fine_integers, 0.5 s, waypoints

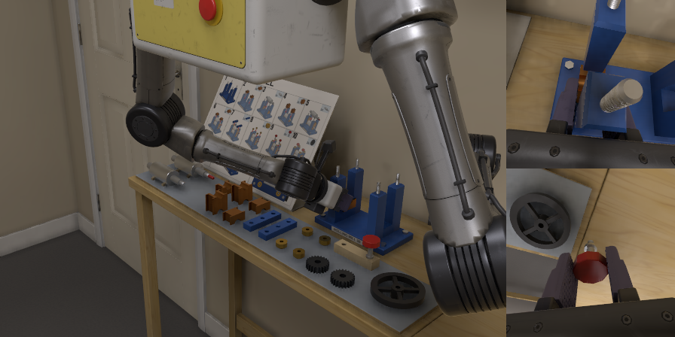R 273 -261 138, 0 0 -100, 50 -87 0, 34. L 384 84 65, 84 -1 -55, -1 -100 0, 29. Base. Camera -568 -680 668, 61 68 -40, 75 -67 1
27275,-26100,13842,-30360,-8057,33,3421,38352,8405,6540,27574,-94,14946,2883,0,0,0

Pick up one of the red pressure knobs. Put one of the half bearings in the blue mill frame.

27270,-26102,13855,-30360,-8057,34,0,38207,8399,6635,27578,-96,14942,4383,1,0,1
